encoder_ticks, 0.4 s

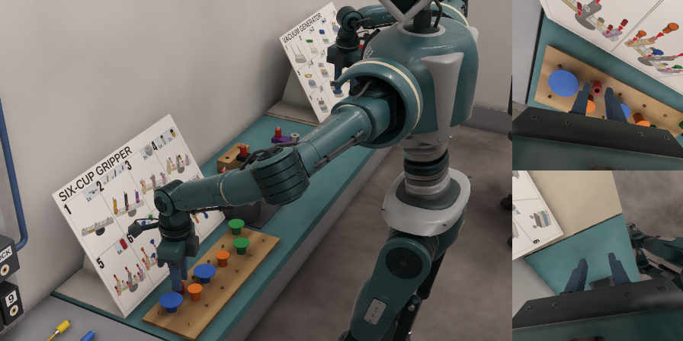R joints 63 87 -70 127 -95 86 -39, 326 -359 172, 0 -1 -100, -98 17 0, 39. L joints 84 83 -113 96 -94 62 -152, 363 489 45, -1 0 -100, 25 -97 0, 28. Torso joints 488. Base. Camera -351 1486 1027, 40 -76 -50, -88 -47 0
2770,3033,1256,3496,967,3032,1600,39,3003,2990,761,3137,981,2750,321,28,488,0,0,2048

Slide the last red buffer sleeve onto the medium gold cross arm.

2770,3033,1256,3496,967,3032,1600,39,2991,2982,757,3129,980,2733,322,28,488,0,0,2048
